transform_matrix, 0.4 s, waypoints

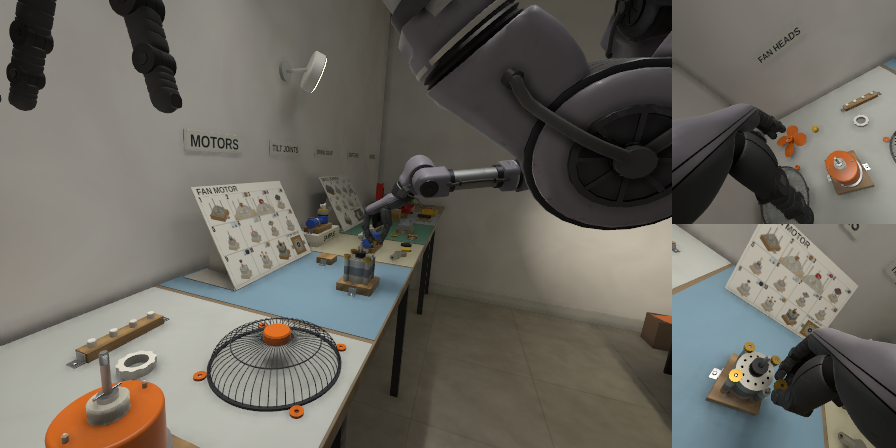R 427 -551 142, 0 0 -100, 92 -39 -1, 11, tips 15 34 124, 22 60 125, 5 61 125, -12 43 56, -28 40 51. L 602 157 394, 0 0 -100, -100 0 0, 96, tips 15 12 123, 26 -105 124, 5 -106 125, -16 -106 122, -40 -102 103. Base. Camera 406 342 360, 15 -97 -20, -99 -16 5
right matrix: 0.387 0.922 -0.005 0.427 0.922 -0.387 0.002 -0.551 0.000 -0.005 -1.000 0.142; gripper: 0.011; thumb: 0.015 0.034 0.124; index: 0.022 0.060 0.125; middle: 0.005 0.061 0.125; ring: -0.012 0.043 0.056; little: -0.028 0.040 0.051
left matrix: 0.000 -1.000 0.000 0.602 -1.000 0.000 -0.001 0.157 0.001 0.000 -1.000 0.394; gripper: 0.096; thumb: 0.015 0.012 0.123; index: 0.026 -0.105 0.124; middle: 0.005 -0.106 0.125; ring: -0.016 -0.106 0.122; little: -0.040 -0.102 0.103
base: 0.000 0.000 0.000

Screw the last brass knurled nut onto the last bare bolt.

right matrix: 0.368 0.930 -0.003 0.426 0.930 -0.368 0.004 -0.558 0.002 -0.004 -1.000 0.128; gripper: 0.000; thumb: 0.016 0.047 0.120; index: 0.021 0.053 0.123; middle: 0.005 0.054 0.122; little: -0.027 0.039 0.052
